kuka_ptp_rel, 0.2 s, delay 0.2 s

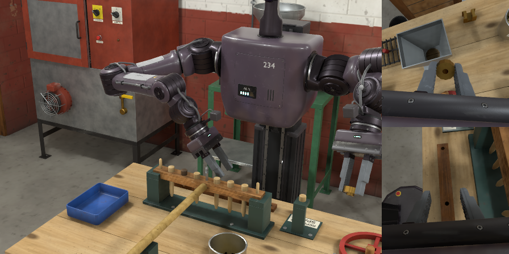R joints 69 51 -72 128 -61 3 -107, 362 -1 949, -1 64 -77, 100 1 0, 46. L joints 143 71 -127 103 -70 1 98, 568 392 1097, 57 1 -82, -30 -93 -22, 27. Torso joints 688. Base. Camera 1561 557 1631, -81 -45 -38, -49 87 0

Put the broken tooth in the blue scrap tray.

R: PTP_REL {A1 4.42, A2 -0.03, A3 3.20, A4 -1.20, A5 -3.85, A6 2.71, A7 5.89}
R: GRIP(33.4)
L: GRIP(0.0)
